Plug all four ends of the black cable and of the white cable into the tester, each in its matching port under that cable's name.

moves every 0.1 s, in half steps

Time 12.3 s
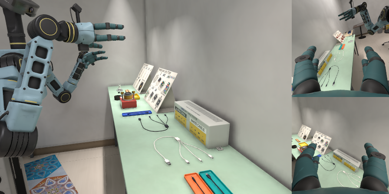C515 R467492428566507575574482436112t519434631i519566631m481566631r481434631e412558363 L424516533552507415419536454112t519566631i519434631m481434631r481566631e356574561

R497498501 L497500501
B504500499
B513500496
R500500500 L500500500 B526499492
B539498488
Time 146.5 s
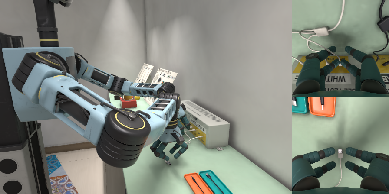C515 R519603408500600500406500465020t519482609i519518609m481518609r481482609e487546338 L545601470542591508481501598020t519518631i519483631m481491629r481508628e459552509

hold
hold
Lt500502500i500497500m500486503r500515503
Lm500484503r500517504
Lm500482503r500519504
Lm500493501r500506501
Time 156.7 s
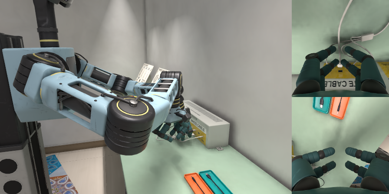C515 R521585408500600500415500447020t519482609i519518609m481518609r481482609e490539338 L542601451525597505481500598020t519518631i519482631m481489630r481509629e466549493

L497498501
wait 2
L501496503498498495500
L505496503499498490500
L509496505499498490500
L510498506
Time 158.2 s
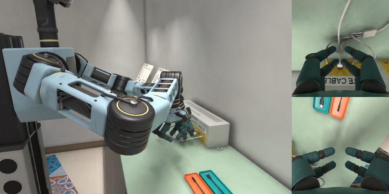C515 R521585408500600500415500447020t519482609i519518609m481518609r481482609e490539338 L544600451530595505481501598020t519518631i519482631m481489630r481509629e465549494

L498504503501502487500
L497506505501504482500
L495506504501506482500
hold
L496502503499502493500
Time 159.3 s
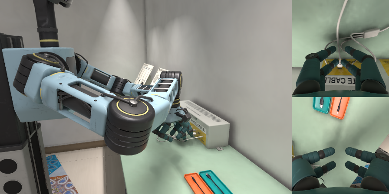C515 R521585408500600500415500447020t519482609i519518609m481518609r481482609e490539338 L544601452540591504483503599020t519518631i519482631m481489630r481509629e463552498

hold
L503498499
L503498502
L507500504
L509500505
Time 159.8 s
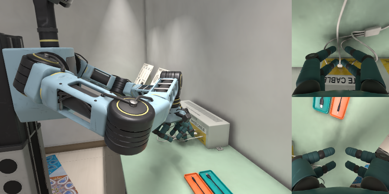C515 R521585408500600500415500447020t519482609i519518609m481518609r481482609e490539339 L545601452540591504483503599020t519518631i519482631m481489630r481509629e463552498

L509500505
L509498505
L511498504
L511498504
L514500503
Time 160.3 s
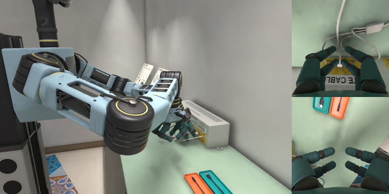C515 R521585408500600500415500447020t519482609i519518609m481518609r481482609e490539339 L547601452540592504483503599020t519518631i519482631m481489630r481509629e464551497

L513498505
L516498504
L517498507
R502500501
L511500504
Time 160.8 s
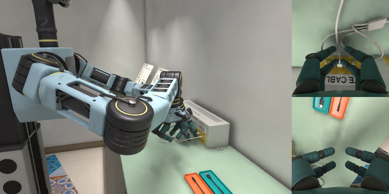C515 R521585408500600500415500447020t519482609i519518609m481518609r481482609e490539339 L549601453540592504483503599020t519518631i519482631m481488630r481509628e465550495

hold
hold
hold
L503498504
L497498501
L496498500
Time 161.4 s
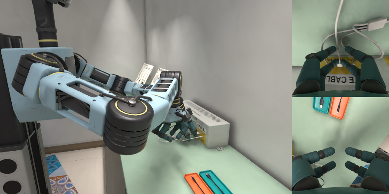C515 R521585408500600500415500447020t519482609i519518609m481518609r481482609e490539339 L549601453540591504483503599020t519518631i519482631m481488630r481508628e464550495

L493498501
hold
hold
hold
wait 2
Lt500502500i500497500m500493501r500510502
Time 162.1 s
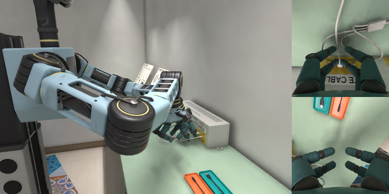C515 R521585408500600500415500447020t519482609i519518609m481518609r481482609e490539338 L548601452540591504483503599020t519518631i519482631m481489630r481508628e464551496

Lm500488502r500516504
L497498501t500502500i500498500m500487502r500517504
Lm500493501r500508502
L497496501m500499500r500501500
L493482501m500502500
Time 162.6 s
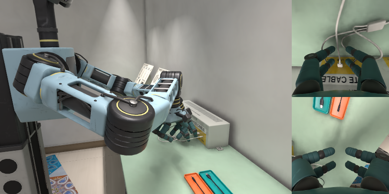C515 R521585408500600500415500447020t519482609i519518609m481518609r481482609e490539338 L548601452540591504483503599024t519520631i519480631m481477631r481521632e464551496

L487464499
L470442497
L456430494
L443422491
L439422491
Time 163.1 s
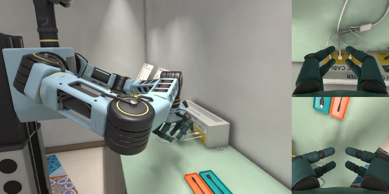C515 R521585408500600500415500447020t519482609i519518609m481518609r481482609e490539338 L542591451541591504483503599024t519520631i519480631m481479631r481521631e464550501

L439424491
L444430490
L454444493
L464456494
L477472496
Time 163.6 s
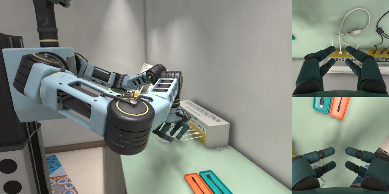C515 R521585408500600500415500447020t519482609i519518609m481518609r481482609e490539338 L532578450541591504483503599024t519520631i519480631m481479631r481521631e463548505

hold
hold
hold
hold
hold
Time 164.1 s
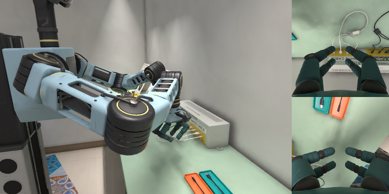C515 R521585408500600500415500447020t519482609i519518609m481518609r481482609e490539339 L531576449540591504483503599024t519520631i519480631m481479631r481521631e463548505

hold
hold
hold
hold
hold
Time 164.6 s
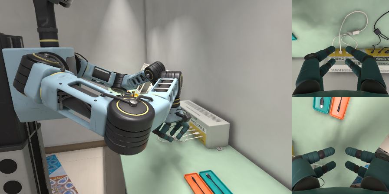C515 R521585408500600500415500447020t519482609i519518609m481518609r481482609e490539339 L531576449540591504483503599024t519520631i519480631m481479631r481521631e463548505

done
